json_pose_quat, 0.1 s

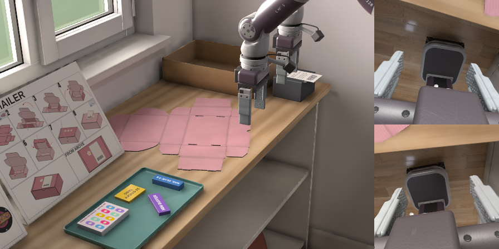R 478 -160 209, 1 0 -100, 0 -100 0, 94. L 477 134 211, 1 0 -100, -1 -100 0, 94. Base. Camera -14 1502 877, 40 -81 -44, -90 -44 -2
{"right": {"position": [0.478, -0.160, 0.209], "rotation": [0.000, -1.000, 0.001, -0.004], "gripper": 0.094}, "left": {"position": [0.477, 0.134, 0.211], "rotation": [0.001, 1.000, -0.004, 0.003], "gripper": 0.094}, "base": [0.000, 0.000, 0.000]}

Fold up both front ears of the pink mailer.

{"right": {"position": [0.480, -0.161, 0.208], "rotation": [0.001, -1.000, 0.001, -0.002]}, "left": {"position": [0.479, 0.133, 0.210], "rotation": [0.001, 1.000, -0.004, 0.001]}, "base": [0.034, -0.010, -0.003]}
